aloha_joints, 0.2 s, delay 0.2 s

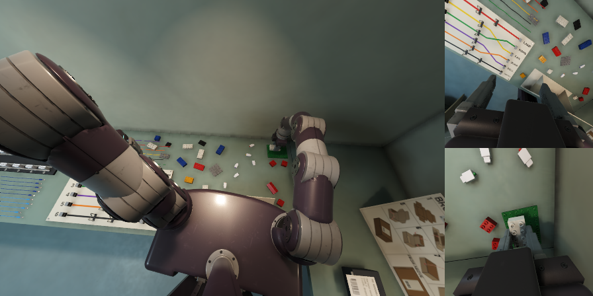R joints 2 78 11 55 0 38 -99, 564 -204 74, -1 0 -100, 99 13 -1, 30. L joints 60 -4 14 126 0 43 -30, 193 417 402, 0 0 -100, 50 -87 0, 94. Torso joints 846. Base. Head 12 60. Camera 8 15 925, 49 10 -87, 21 -98 0
[1.048, -0.072, 0.250, 2.204, 0.000, 0.758, -0.529, 1.00, 0.030, 1.354, 0.187, 0.955, -0.005, 0.655, -1.726, 0.32, 0.846, 0.000, 0.000, 0.000, 0.208, 1.047]

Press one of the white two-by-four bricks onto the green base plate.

[1.049, -0.072, 0.250, 2.204, 0.000, 0.758, -0.530, 1.00, 0.020, 1.541, 0.106, 0.762, -0.010, 0.727, -1.751, 0.00, 0.846, 0.000, 0.000, 0.000, 0.209, 1.047]
